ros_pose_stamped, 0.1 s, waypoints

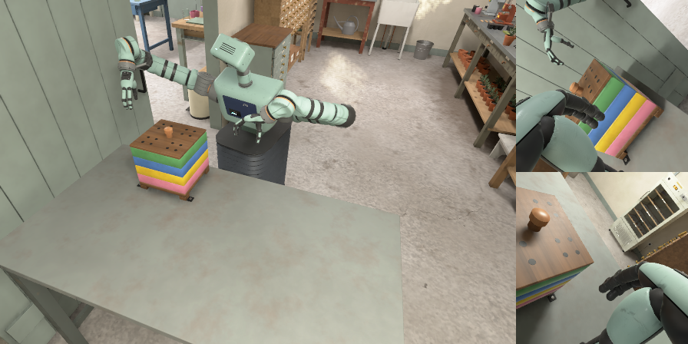R 569 -244 301, 1 0 -100, 87 50 1, 70, tips 13 -2 105, 18 81 106, 3 81 105. L 475 227 252, 16 -15 -97, -15 97 -18, 70, tips 12 2 105, 18 -81 105, 4 -80 105. Base. Camera 1298 698 858, -69 -35 -63, -49 87 4
right_pose: {position: {x: 0.5695, y: -0.2445, z: 0.3008}, orientation: {x: 0.501, y: 0.865, z: 0.003, w: 0.002}}
right_gripper: {position: 0.0701}
right_thumb: {thumb_x: 0.0125, thumb_y: -0.0020, thumb_z: 0.1046}
right_index: {index_x: 0.0178, index_y: 0.0808, index_z: 0.1056}
right_middle: {middle_x: 0.0031, middle_y: 0.0806, middle_z: 0.1052}
left_pose: {position: {x: 0.4751, y: 0.2269, z: 0.2520}, orientation: {x: -0.081, y: 0.990, z: -0.083, w: 0.076}}
left_gripper: {position: 0.0703}
left_thumb: {thumb_x: 0.0123, thumb_y: 0.0024, thumb_z: 0.1046}
left_index: {index_x: 0.0176, index_y: -0.0807, index_z: 0.1051}
left_middle: {middle_x: 0.0038, middle_y: -0.0803, middle_z: 0.1055}
base: {forward: 0.0000, left: 0.0000, turn_left: 0.000}

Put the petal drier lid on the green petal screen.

finished: true
